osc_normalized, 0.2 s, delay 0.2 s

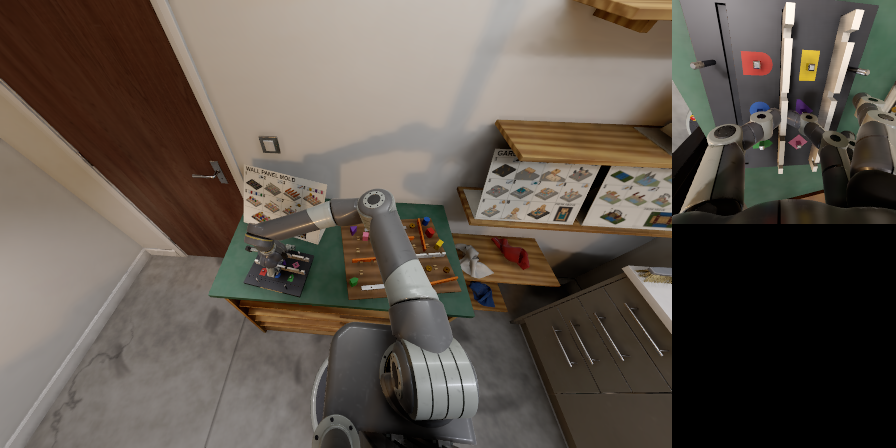R 440 454 902, 10 -1 -99, 98 -15 10, 1, tips 0 -14 175, 30 98 175, 0 10 178, -30 98 175. Base. Camera 14 164 1793, 60 6 -79, 9 -100 0

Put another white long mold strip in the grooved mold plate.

[0.000, -0.005, 0.013, 0.000, 0.000, 0.000, 0.94, 0.000, -0.046, 0.014, 0.000, 0.006, 0.000, 0.000, 0.077, 0.026, 0.000, 0.006, 0.000, 0.000, 0.000, 0.000]
